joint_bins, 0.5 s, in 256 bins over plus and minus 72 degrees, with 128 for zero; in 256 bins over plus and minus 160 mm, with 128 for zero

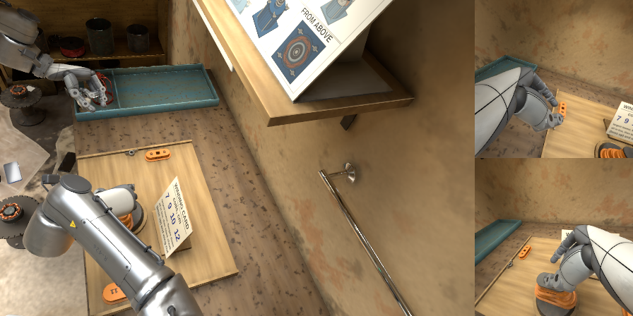R joints 79 37 -72 123 -147 81 -43, 543 80 984, 21 63 -75, 95 -32 0, 15, tips 15 29 134, 17 72 136, 7 48 68, -11 47 60. L joints 120 82 -147 99 -146 -18 -45, 625 345 1021, 9 -74 -66, -99 -14 2, 7, tips 16 -34 134, 17 -67 135, 7 -47 80, -11 -44 71. Torso joints 701. Camera 409 -359 1674, 51 39 -76, 75 -64 18

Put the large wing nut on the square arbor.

135 143 138 140 145 130 125 51 128 127 128 128 130 128 128 128 135 128 126 135 75 142 196 152 128 192 128 11 128 128 128 128 128 128 128 128 128 128 128 129 131
